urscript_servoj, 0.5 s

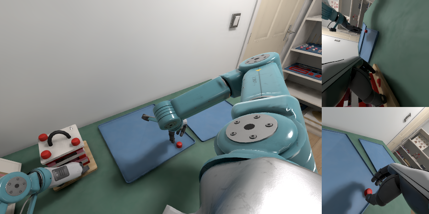R joints 64 91 -87 132 46 -97 143, 292 -488 66, 0 0 -100, -9 -100 0, 36, tips 15 21 124, 24 72 125, 6 72 126. L joints 71 -6 -84 51 92 -38 -82, 540 -167 23, 46 -22 -86, 40 92 -2, 47, tips 10 -5 123, 13 -89 125, 6 -43 73. Torso joints 290. Base. Head -59 37. Camera 118 -74 559, 41 -68 -60, -86 -52 0
servoj([1.1214, 1.5958, -1.5131, 2.3016, 0.8104, -1.6845, 2.5022]) # right
rq_move(159) # right
set_thumb([0.015, 0.021, 0.124]) # right
set_index([0.024, 0.072, 0.125]) # right
set_middle([0.006, 0.072, 0.126]) # right
servoj([1.2475, -0.1031, -1.4740, 0.8820, 1.6005, -0.6557, -1.4284]) # left
rq_move(131) # left
set_thumb([0.010, -0.005, 0.123]) # left
set_index([0.013, -0.089, 0.125]) # left
set_middle([0.006, -0.043, 0.073]) # left
set_torso([0.290])
set_base([0.000, 0.000, 0.0000])
set_head([-1.0283, 0.6489])

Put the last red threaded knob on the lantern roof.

servoj([1.1061, 1.6099, -1.5233, 2.2818, 0.8289, -1.6782, 2.5469]) # right
rq_move(158) # right
set_thumb([0.015, 0.022, 0.124]) # right
servoj([1.2398, -0.1138, -1.4794, 0.8566, 1.6018, -0.6631, -1.4369]) # left
rq_move(134) # left
set_thumb([0.016, -0.005, 0.124]) # left
set_index([0.015, -0.087, 0.126]) # left
set_middle([0.006, -0.043, 0.072]) # left
set_base([0.000, 0.000, 0.0001])
set_head([-1.0255, 0.6486])
